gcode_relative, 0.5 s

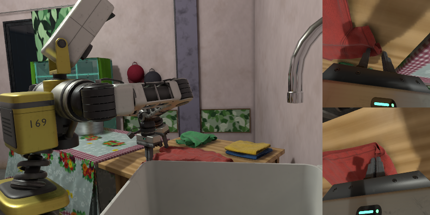R 420 27 25, 0 0 -100, -3 100 0, 4. L 648 173 23, 30 0 -95, -2 100 0, 33. Base. Camera -309 -838 400, 68 72 -12, 72 -69 -5

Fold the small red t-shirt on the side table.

T1 G91 G1 X0.0 Y0.0 Z0.0 A0.0 B0.0 C0.0 S0.0
T2 G91 G1 X0.0 Y-0.1 Z-3.1
